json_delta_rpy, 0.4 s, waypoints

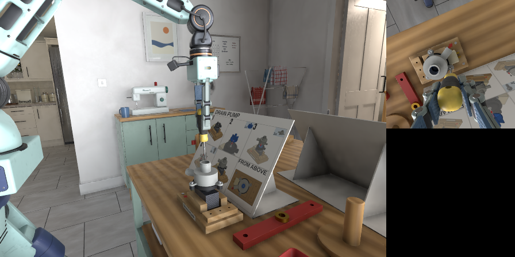R 568 -86 266, 0 1 -100, 8 100 1, 31. Base. Camera 287 -657 374, 39 90 -20, 91 -40 -4

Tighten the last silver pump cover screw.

{"arm": {"position": {"x": 1.4, "y": 4.0, "z": -3.0}, "rotation": {"roll": -0.5, "pitch": 0.1, "yaw": -55.6}, "grip": 0.16}, "base": {"forward": -0.1, "left": 0.0, "turn_left": 0.0}}
